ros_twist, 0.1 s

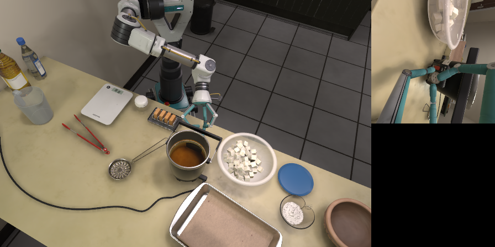R 763 -8 65, 83 -18 -52, 37 -51 77, 9, tips 0 0 200, 14 8 146, -14 8 146. Base. Camera 1333 -242 1040, -55 15 -82, 22 97 3

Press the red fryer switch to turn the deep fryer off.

twist: {linear: {x: -0.120, y: 0.028, z: 0.099}, angular: {x: 0.00, y: 0.00, z: 0.00}}
gripper: {position: 0.008}
thumb: {thumb_x: 0.000, thumb_y: 0.000, thumb_z: 0.000}
index: {index_x: 0.000, index_y: 0.000, index_z: 0.000}
middle: {middle_x: 0.000, middle_y: 0.000, middle_z: 0.000}
cmd_vel: {linear: {x: 0.000, y: 0.000}, angular: {z: 0.00}}
